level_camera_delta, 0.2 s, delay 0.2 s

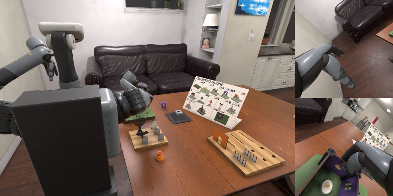R -30 551 1274, 9 99 6, 93 -11 36, 0, tips 17 38 123, 24 54 125, 6 53 124, -14 43 56. L -584 301 970, 0 100 0, 31 0 -95, 96, tips 17 13 122, 29 -106 123, 6 -107 125, -18 -107 121. Base. Camera 673, 0 42 91, 100 -1 0

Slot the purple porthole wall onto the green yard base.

R500499500500500500504t500497500i500503500m500503500r500500500 L500500500 B500500500
